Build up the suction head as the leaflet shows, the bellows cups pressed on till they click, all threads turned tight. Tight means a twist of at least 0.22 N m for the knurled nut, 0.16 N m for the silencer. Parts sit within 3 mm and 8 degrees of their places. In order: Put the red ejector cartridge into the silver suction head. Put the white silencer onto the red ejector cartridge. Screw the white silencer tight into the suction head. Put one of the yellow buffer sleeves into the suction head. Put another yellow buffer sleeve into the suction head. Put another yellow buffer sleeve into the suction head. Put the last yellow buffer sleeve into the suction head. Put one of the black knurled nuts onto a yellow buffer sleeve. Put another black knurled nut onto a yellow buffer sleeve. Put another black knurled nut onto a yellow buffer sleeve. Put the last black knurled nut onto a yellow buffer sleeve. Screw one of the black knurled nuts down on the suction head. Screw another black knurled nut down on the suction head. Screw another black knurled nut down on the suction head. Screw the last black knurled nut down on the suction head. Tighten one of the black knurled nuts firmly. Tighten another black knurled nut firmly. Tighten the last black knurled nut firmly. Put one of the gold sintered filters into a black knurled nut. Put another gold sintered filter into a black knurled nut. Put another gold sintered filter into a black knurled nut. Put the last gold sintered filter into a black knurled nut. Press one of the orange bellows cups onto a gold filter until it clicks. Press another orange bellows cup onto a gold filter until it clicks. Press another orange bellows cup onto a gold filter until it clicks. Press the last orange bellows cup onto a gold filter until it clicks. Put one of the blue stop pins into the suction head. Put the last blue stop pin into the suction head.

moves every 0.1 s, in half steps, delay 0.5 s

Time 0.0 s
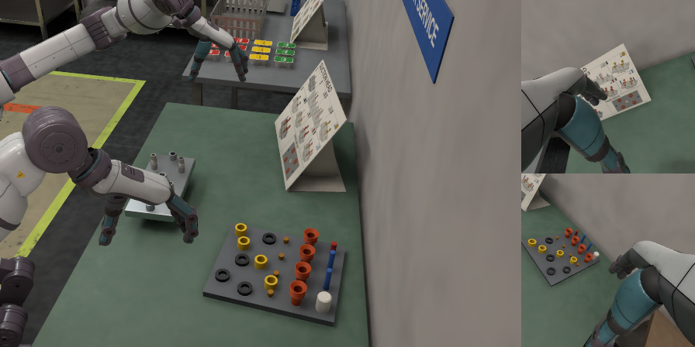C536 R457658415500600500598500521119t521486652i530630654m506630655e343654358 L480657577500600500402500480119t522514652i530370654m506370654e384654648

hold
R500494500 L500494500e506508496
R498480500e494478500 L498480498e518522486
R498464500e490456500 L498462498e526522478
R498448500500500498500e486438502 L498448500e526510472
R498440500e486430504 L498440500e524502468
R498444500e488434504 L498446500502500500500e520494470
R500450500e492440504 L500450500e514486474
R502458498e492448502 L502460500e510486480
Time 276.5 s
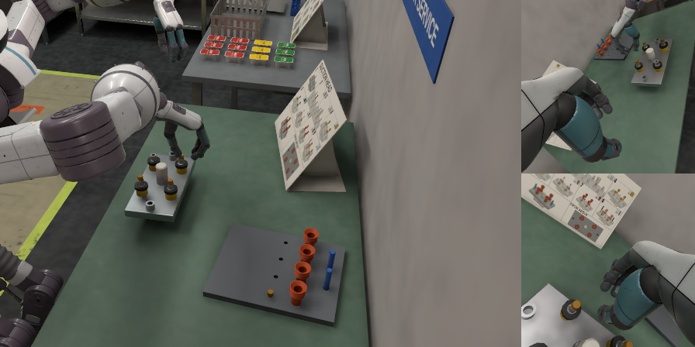C536 R461703544501600500600499507025t521536653i533581655m509581654e430621432 L438669641500600500439500579050t521477653i530407655m506406654e320648680

R560520402502476500500e458532412
R560520402502476500500e458532420
R558520402500474500500e460532430
R558518404500474500500e462530438
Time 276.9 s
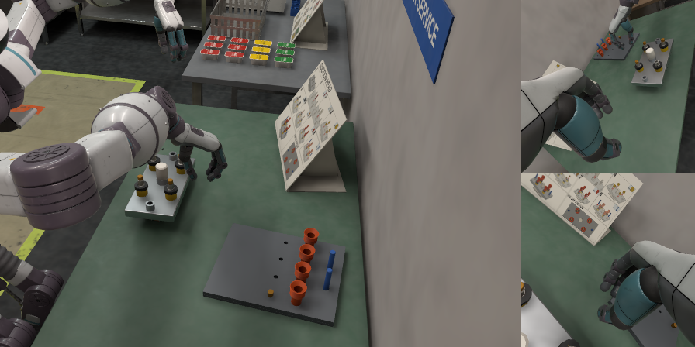C536 R474707522500600499596500527024t521536653i534580655m509581654e422629404 L438669641500600500439500579050t521477653i530407655m506406654e320648680

R560518404500476500500e464530444
R558520404502476500500e468532452
R558520402500476500500e472536458
R560518402500476500500e478538466
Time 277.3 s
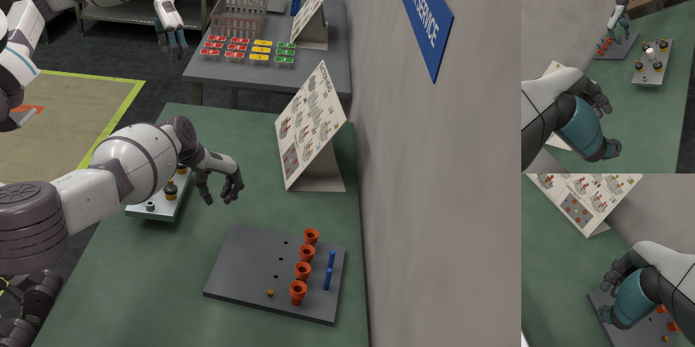C536 R485711505500600500591500541024t521536653i534580655m509581654e416633391 L438669641500600500439500579050t521477653i530407655m506406654e320648680

R560520402500474500500e484544472
R560520404500474500500e490546480
R556522404500474500500e496548488 Le500504500
R556518408500476500500e500546494
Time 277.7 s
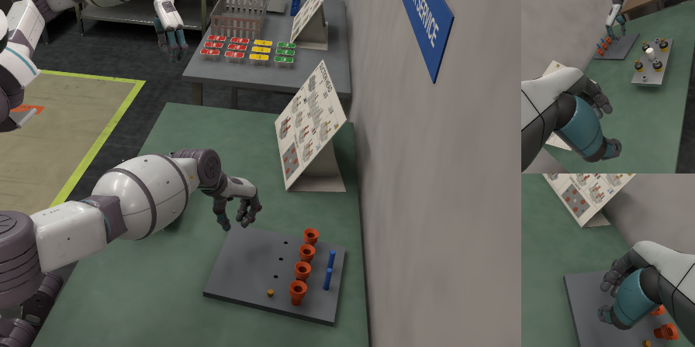C536 R497715486500600500582500557024t521536653i534580655m509581654e409640380 L438669641500600500439500579050t521477653i530407655m506406654e320648680

R548518422500480500500e504540500
R534532444500484500500e510540506
R520534468e506526504
R510530486
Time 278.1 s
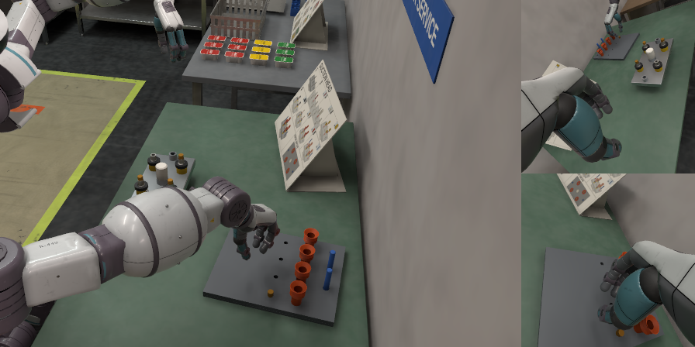C536 R509719466500600500571500570024t521536653i534580655m509581654e406648374 L438669641500600500439500579050t521477653i530407655m506406654e320648680

R502522496498500500500
hold
hold
hold
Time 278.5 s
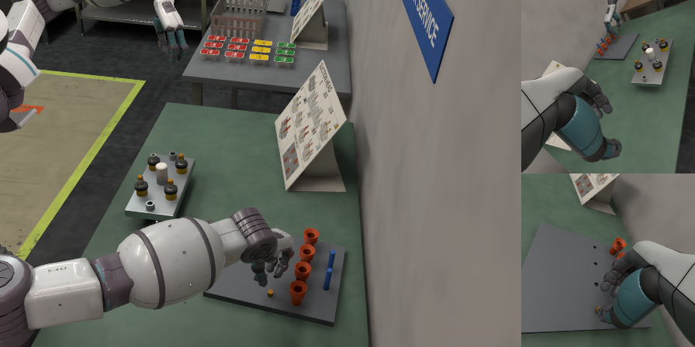C536 R517724452500600501561499579024t521536653i534580655m509581654e406657374 L438669641500600500439500579050t521477653i530407655m506406654e320648680

hold
R500510498
R500520498
R500530498500498500500
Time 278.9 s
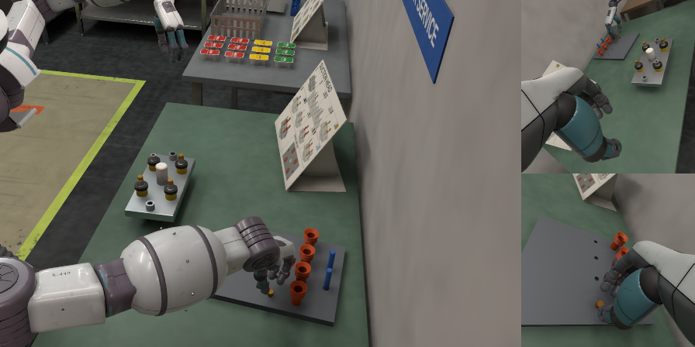C536 R518727451500600500561500579024t521536653i534580655m509581654e407659374 L438669641500600500439500579050t521477653i530407655m506406654e320648680

R502530500
R500526500
R500520500
R500510500
hold
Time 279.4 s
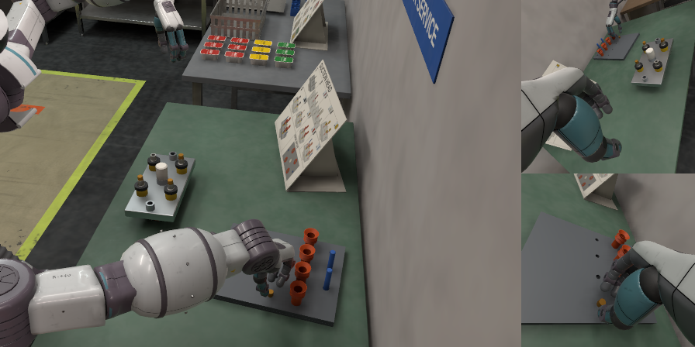C536 R518730451500600500561500579024t521536653i534580655m509581654e407660374 L438669641500600500439500579050t521477653i530407655m506406654e320648680

hold
Rt500501500i500498500m500499500
Rt500504500i500495500m500496500
hold
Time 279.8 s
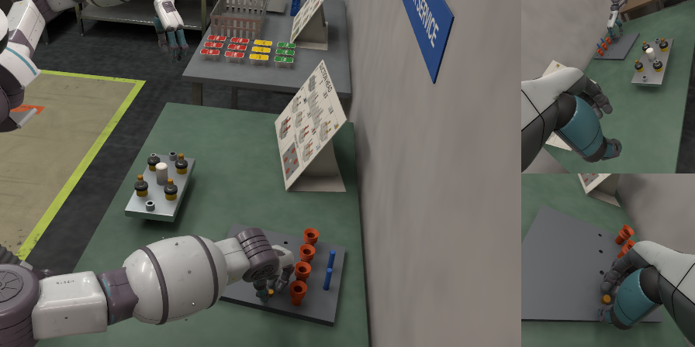C536 R518734451500600500560500580024t521536653i534580655m509581654e407663375 L438669641500600500439500579050t521477653i530407655m506406654e320648680

Rt500504500i500495500m500495500
Rt500504500i500495500m500495500
Rt500504500i500495500
Rt500504500i500495500m500495500
Rt500504500i500495500m500495500
Rt500504500i500495500m500495500
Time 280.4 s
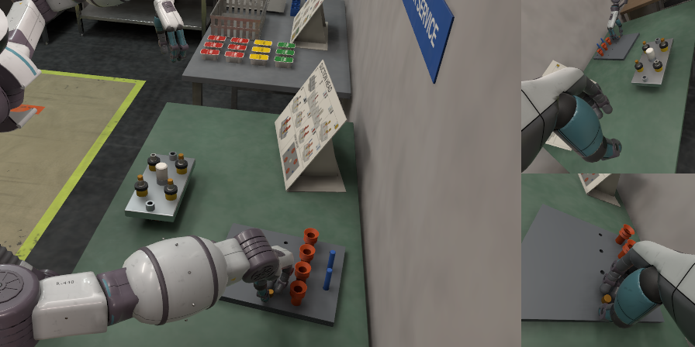C536 R518735451500600500560500580017t521539653i534576655m509577654e407664375 L438669641500600500439500579050t521477653i530407655m506406654e320648680

Rt500501500i500499500m501500500
Rt500505499i499498499m500499499
Rt501509497i499497498m500497498
R500498500t501512496i499495498m499495497
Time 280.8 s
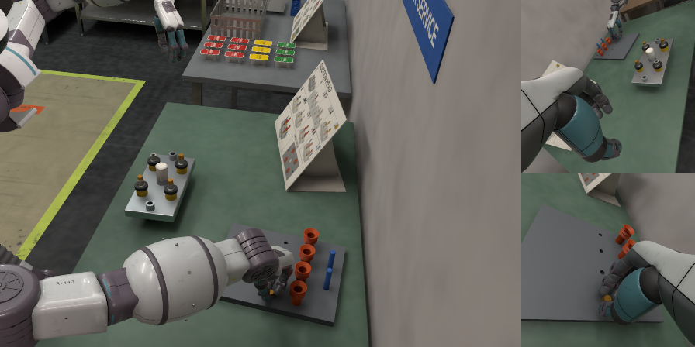C536 R518735451500600500560500580008t521543653i534571655m509572655e407664375 L438669641500600500439500579050t521477653i530407655m506406654e320648680

R500484500
R498466502t501511497i499493498m500493498e498478498
R492446510500504500500t501510497m500494498e496464496
R480434524500506500500e490454492
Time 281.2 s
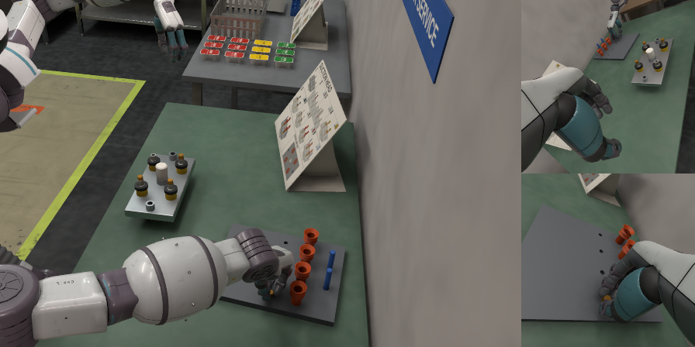C536 R518735451500600500560500580005t521544653i534569655m509571655e407664375 L438669641500600500439500579050t521477653i530407655m506406654e320648680

R462434548500512500500i498494498
R446442570500518500500
R436450584500522500500
R436450584500522500500e490438502 Le500502500
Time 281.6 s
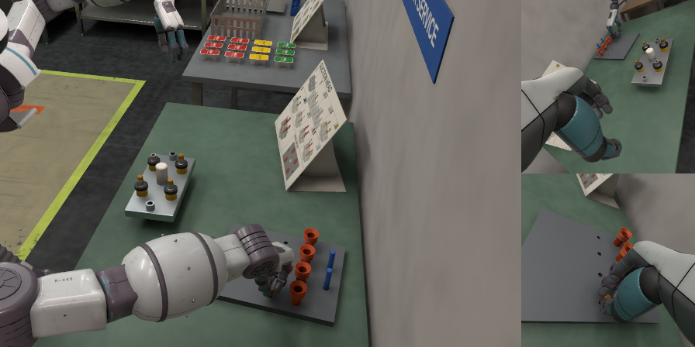C536 R518730451500600500560500580003t521546653i534568655m509570654e407662374 L438669641500600500439500579050t521477653i530407655m506406654e320648680

R436450584500522500500e496438508
R436450582500522500500e500442514
R436450584502522500500e502442518
R434454584502522502500
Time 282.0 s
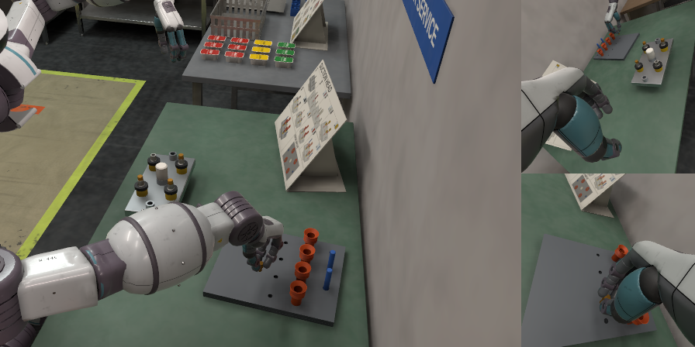C536 R508717463500600500569500572003t521546653i534568655m509570654e404649372 L438669641500600500439500579050t521477653i530407655m506406654e320648680

R436450586500522502500
R434458586500522502500
R434464586500522500500e520446546
R432468588500522500500
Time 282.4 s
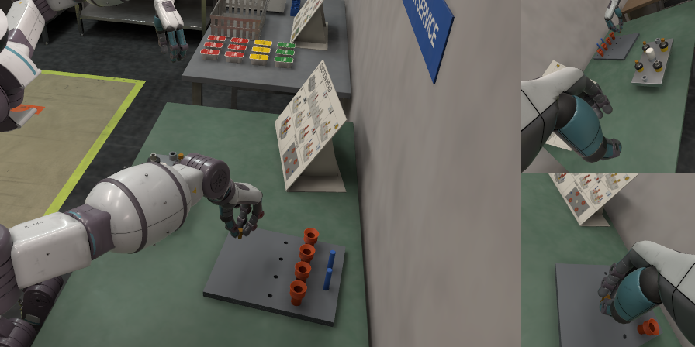C536 R497708478501600500579500562003t521546653i534568655m509570654e403640374 L438669641500600500439500579050t521477653i530407655m506406654e320647680

R432472590500522500500
R430480592500522500500
R430486592500522500500e536456582
R430492592500522500500e536454590
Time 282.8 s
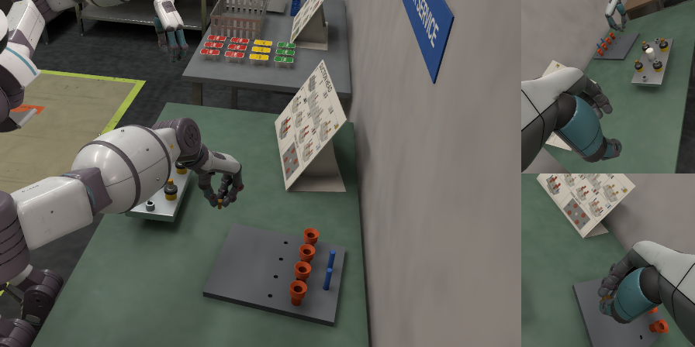C536 R482698497500600500588500547003t521546653i534568655m509570654e407627382 L438669641500600500439500579050t521477653i530407655m506406654e320648680

R430496592500522500500e536456598
R430500592500522500500e536462606
R428506592500522502500e534466614
R428506592498522502500
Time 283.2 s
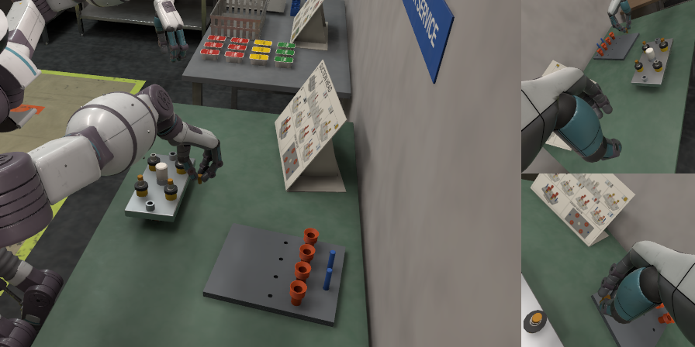C536 R469694513500600500594499535003t521546653i534568655m509570654e411620391 L438669641500600500439500579050t521477653i530407655m506406654e320648680

R428506592498520500500
R430506592500520500500e522478626
R438508582500520500500e520492616
R446508570500518500500e528524596
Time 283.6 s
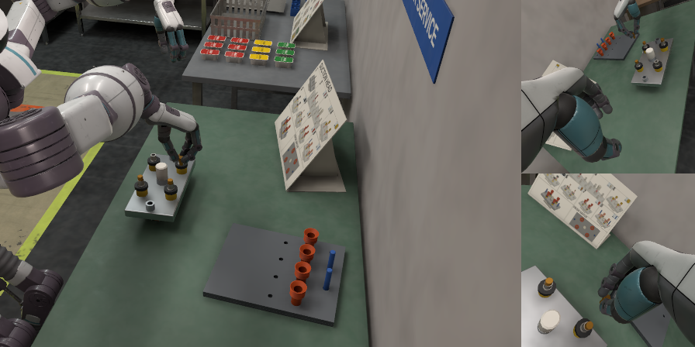C536 R455693531500600500598499519003t521546653i534568655m509570654e418612410 L438669641500600500439500579050t521477653i530407655m506406654e320647680

R462512550500512500500e526536570
R474520534500508502500
R486528518
R492536510500502500500
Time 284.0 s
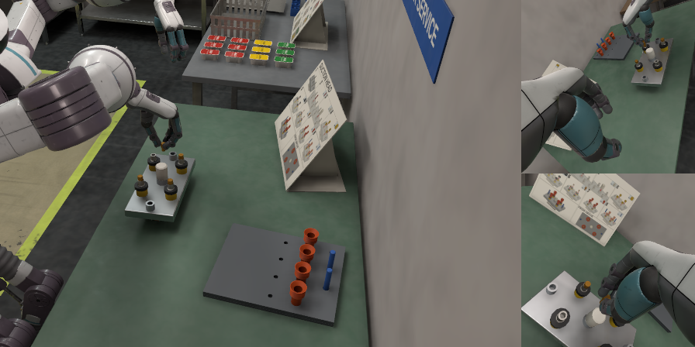C536 R439695552500600500600500503003t521546653i534568655m509570654e425606440 L438669641500600500439500579050t521477653i530407655m506406654e320648680

R498536504
R500532500
R500520498
hold
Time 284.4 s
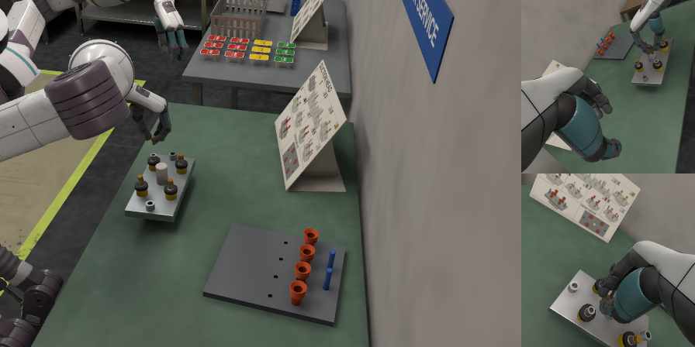C536 R433698559500600500600500496003t521546653i534568655m509570654e428611450 L438669641500600500439500579050t521477653i530407655m506406654e320648680

hold
hold
hold
R500504500
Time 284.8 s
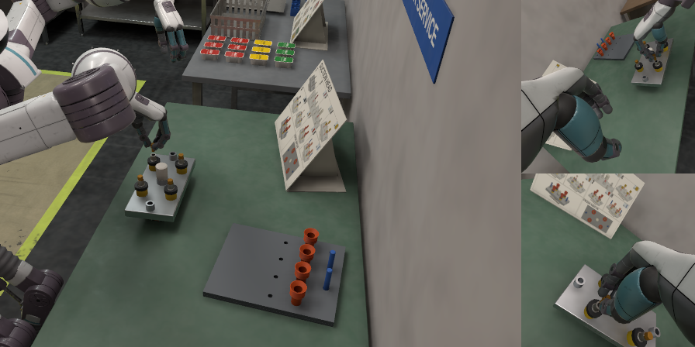C536 R433704560500600500600500496003t521546653i534568655m509570654e430614454 L438669641500600500439500579050t521477653i530407655m506406654e320648680

R500508498
R500510498e500500502
R500510498e498496504
R498510500e500500504
R498510500
R500506500
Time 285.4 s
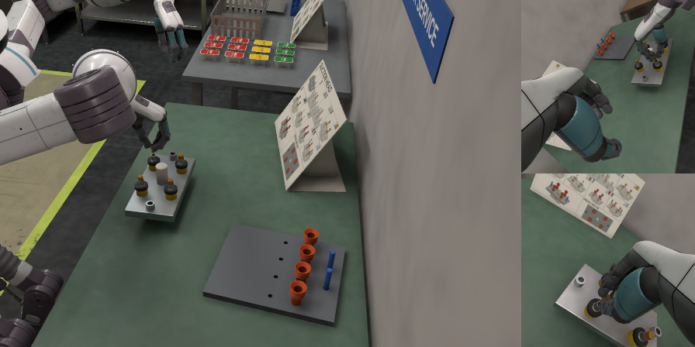C536 R433705560500600500600500496003t521546653i534568655m509570654e430615454 L438669641500600500439500579050t521477653i530407655m506406654e320648680

hold
hold
hold
R500508500
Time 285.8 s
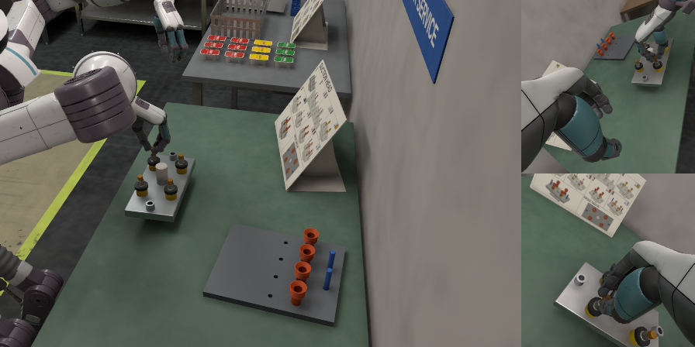C536 R432707560500600500600500496003t521546653i534568655m509570654e430615454 L438669641500600500439500579050t521477653i530407655m506406654e320648680

R500514500
R500516500e508520502
R500510500e510526498
R500506500e508522498
hold
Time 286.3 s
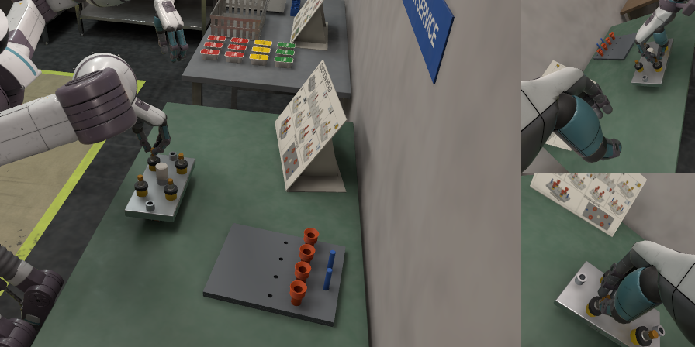C536 R432708560500600500600500496003t521546653i534568655m509570654e431616454 L438669641500600500439500579050t521477653i530407655m506406654e320648680

hold
Rt502508498i499495498m500496498
Rt501503499i500498499m500498499
Rt500499500i500501500m500501500
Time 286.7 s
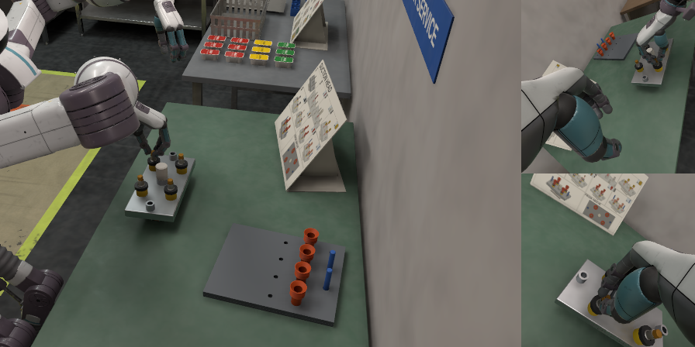C536 R432710560500600500600500496003t521546653i534568655m509570654e432619454 L438669641500600500439500579050t521477653i530407655m506406654e320648680

R500500500
Rt500499500i499501500m500501500
R500498500i500501500m500502500
R500486500t500497500i500503500m500504500
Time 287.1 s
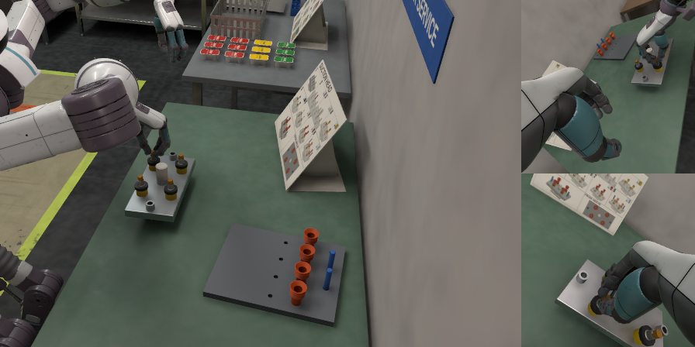C536 R432710560500600500600500496003t521546653i534568655m509570654e432620454 L438669641500600500439500579050t521477653i530407655m506406654e320648680

R502470498t500493500i500510500m500508500
R518454488t500490500i499514499m500512500
R538450476t500489500i500513500m500511500
R566470460500498500500t500489500i500511500m500510500e490490440
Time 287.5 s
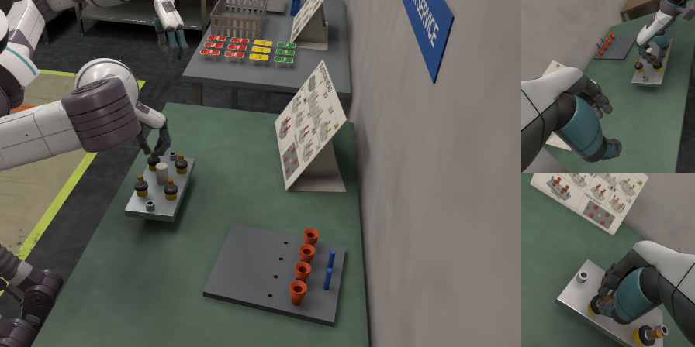C536 R432710560500600500600500496006t521544653i534570655m509571654e432620454 L438669641500600500439500579050t521477653i530407655m506406654e320648680

R588496448t500489500i500509500m500510500e494506430
R602510440500498500500t500490500i500508500m500509500e496518424
R602512440500498500500t500494500e496522426
R602512440e496526432
